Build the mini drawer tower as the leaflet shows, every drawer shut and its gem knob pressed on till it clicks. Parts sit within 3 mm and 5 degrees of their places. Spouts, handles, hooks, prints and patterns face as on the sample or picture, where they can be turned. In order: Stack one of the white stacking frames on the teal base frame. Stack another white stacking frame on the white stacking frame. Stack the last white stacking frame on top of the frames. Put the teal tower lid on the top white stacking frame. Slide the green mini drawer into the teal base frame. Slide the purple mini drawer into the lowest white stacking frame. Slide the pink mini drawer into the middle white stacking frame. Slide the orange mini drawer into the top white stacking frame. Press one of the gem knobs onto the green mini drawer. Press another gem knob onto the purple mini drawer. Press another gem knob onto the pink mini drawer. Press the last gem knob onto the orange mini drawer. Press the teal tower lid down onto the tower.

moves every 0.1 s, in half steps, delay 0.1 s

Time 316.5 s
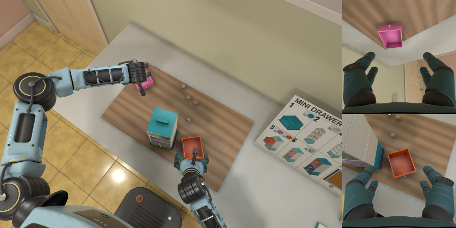C568 R522717296507581558599503484097t518443632i519556632m481556632r481443632e552693199 L461706388480585549408501462097t519557631i519443631m481443631r481557631e404637327

R598408502510488504500t500499499i500502499m500502499r500498499e565438475 L528470543500484502500
R588402494514488501500t500505501i500492501m500492501r500508501e559436465 L515482521502490502500
R581396485516486497500t500498499i500503499m500503499r500497499 L504490508502496500500
R577396473516484495500i500503499m500503499
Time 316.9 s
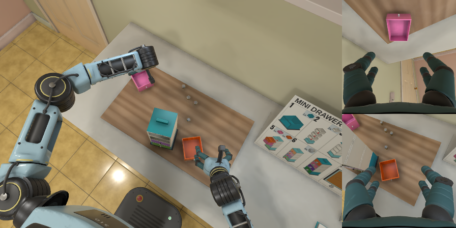C568 R539701296501578562599506492090t518446632i519552632m481552632r481447632e564682194 L466702395475585546412499453097t519557631i519443631m481443631r481557631e418637327

R577398465512482493500
R574406461508482494500 L498498498
R570416461506482494500
R557434470504484494500
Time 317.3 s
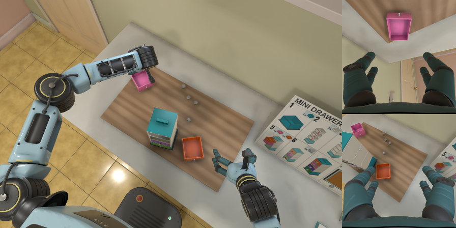C568 R553683290496574567600503503097t518443631i519556631m481556631r481443631e571668184 L466701395475585546412500453097t519557631i519443631m481443631r481557631e418637327

R541454476504488494500
R521474487502492496500
hold
hold
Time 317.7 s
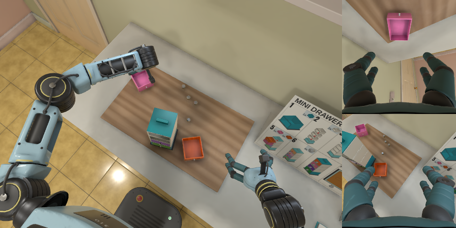C568 R560676287493573568599499510097t518443631i519556631m481556631r481443631e574658177 L466701395475585547412500453097t519557631i519443631m481443631r481557631e418637327

hold
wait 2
R496500496 L496498500
hold
hold
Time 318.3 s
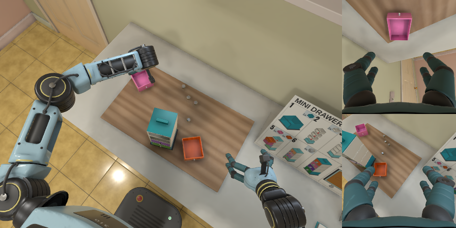C568 R560676287493573568599500510097t518443631i519556631m481556631r481443631e574658177 L466701395475585547412500453097t519557631i519443631m481443631r481557631e418637327

hold
R498500498
R498508498e500508502 L498506498e504508500
R498520498e500522502 L498520498e504522500
R498538496e500536502 L496538498e506538500
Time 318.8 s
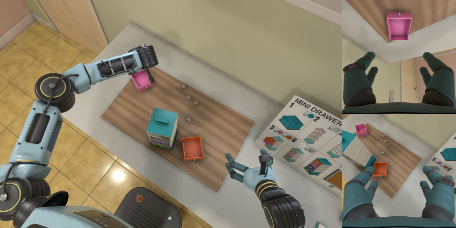C568 R560677287493573568599500510097t518443631i519556631m481556631r481443631e574658177 L466702396475585547412500453097t519557631i519443631m481443631r481557631e418637327

R498552498e500550500 L498554498e506552500
R498560498e500556500 L498560498e506558500
R498562498e498558500 L498562498e506560500
R500552496e500554502 L498552498e504554500
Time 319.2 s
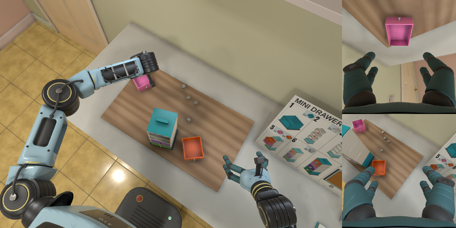C568 R560686287493573568599500510097t518443631i519556631m481556631r481443631e574666176 L466711396475585547412500453097t519557631i519443631m481443631r481557631e418645327

R498550496e500554502 L498550498e504554500
R498550496e500556504 L498550498e504556500
R498554498e500558504 L496552498e504556500
R498554498e500556504 L496552498e504556500
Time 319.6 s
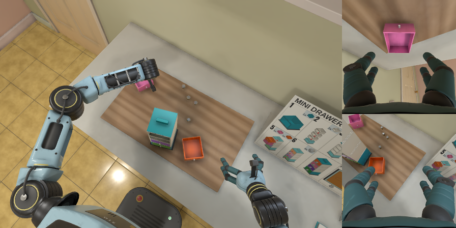C568 R560696287493573568599500510097t518443631i519556631m481556631r481443631e573675176 L466721396475585547412500453097t519557631i519443631m481443631r481557631e418655327

R498546498e500554506 L498546498e502552500
R498532498e502548506 L498534498e502544500
R498516498e502532506
hold
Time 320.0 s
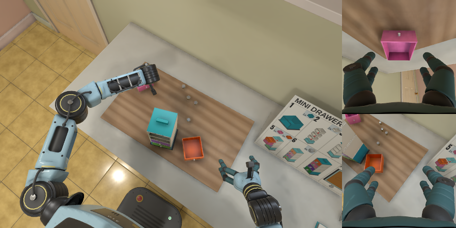C568 R560703287493573568599500510097t518443631i519556631m481556631r481443631e574684176 L466729396475585547412500453097t519557631i519443631m481443631r481557631e418664327

hold
hold
hold
L500504498
L500518498
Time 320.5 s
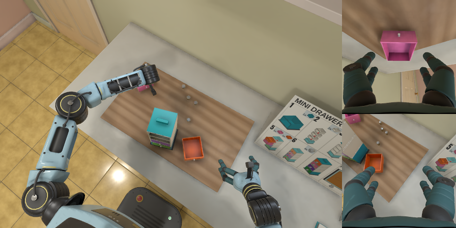C568 R560704287493573568599499510097t518443631i519556631m481556631r481443631e574686177 L466729396475585547412500453097t519557631i519443631m481443631r481557631e418665327

L500534498
L498554498
L498566498
L498560498
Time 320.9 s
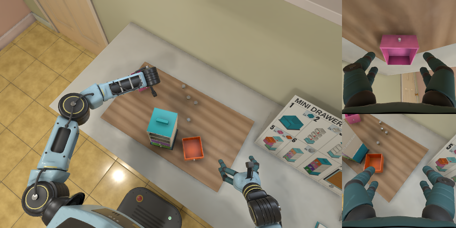C568 R560704287493573568599500510097t518443631i519556631m481556631r481443631e574686177 L466734396475585547412500453097t519557631i519443631m481443631r481557631e419668327

L498544498t500493500i500506500m500507500r500494500
L498524498t500496501i500502501m500502501r500498501
L498512498t500494501i500509501m500509501r500492501
Lt500495500i500504500m500505500r500496500
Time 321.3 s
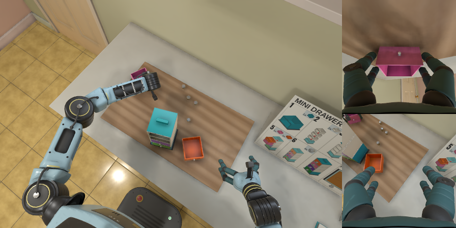C568 R560704287493573568599500510097t518443631i519556631m481556631r481443631e574686177 L466743396475585546412500453090t519553631i519446631m481446631r481554631e421672326

Lm500504499r500492499
Lt500496499i500503499m500503499r500498499
Lt500502500i500499500m500499500r500497500
Lt500495501i500509501m500510501r500493501
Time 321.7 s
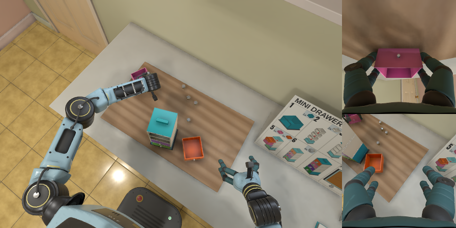C568 R560704287493573568599500510097t518443631i519556631m481556631r481443631e574686177 L466744396475585547412500453082t519548631i519450631m481450631r481549631e421673326

Lt500488501i500518501m500519501r500483501
Lt500482500i500527499m500527499r500475499
L498496498t500483499r500475498
L498484498
L498468496
L498456494m500526498
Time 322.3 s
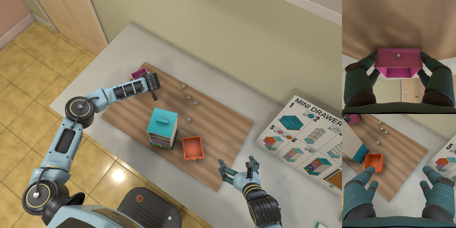C568 R560704287493573568599500510097t518443631i519556631m481556631r481443631e574686177 L466743396475585547412500453078t519547631i519452632m481452631r481547632e421672326

L495456488500502500500
L493468478500504498500e474476505
L491484466498508498500e468476505
L490490460498508496500e462480504
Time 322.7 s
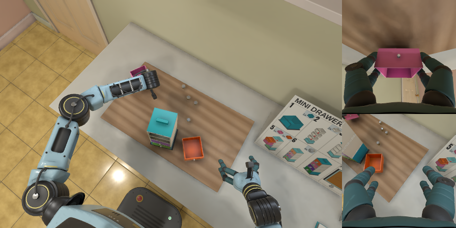C568 R560704287493573568599500510097t518443631i519556631m481556631r481443631e574686177 L466736394476585547411500454078t519547631i519452632m481452631r481547631e417668327

L490492460498508496500e460490502
L493492470
hold
hold
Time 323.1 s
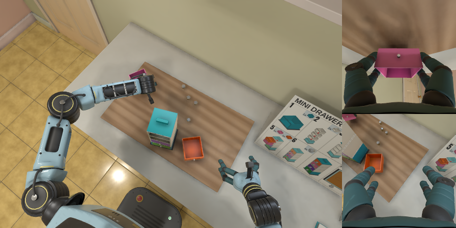C568 R560704287493573568599500510097t518443631i519556631m481556631r481443631e574686177 L464735388480586547409502459078t519547631i519452632m481452631r481547631e410666327

L498500498498500500500
hold
hold
B499501500
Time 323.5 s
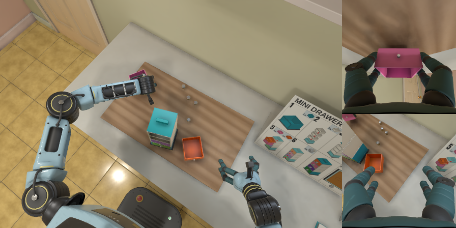C568 R560704287493573568599500510097t518443631i519556631m481556631r481443631e574686177 L464735387480586547409501459078t519547631i519452632m481452631r481547631e410666327

B493506500
B481515500
B469525500
R486492493 B461531500
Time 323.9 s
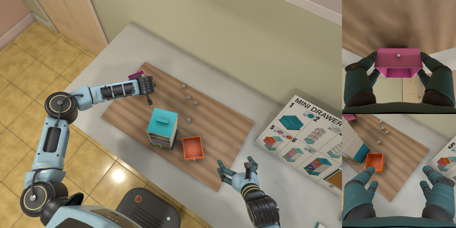C568 R557705286493573568599500510097t518443631i519556631m481556631r481443631e570686175 L462735386480586546409501459078t519547631i519452632m481452631r481547631e406665326

B461532500
B467527500
B478517500
hold
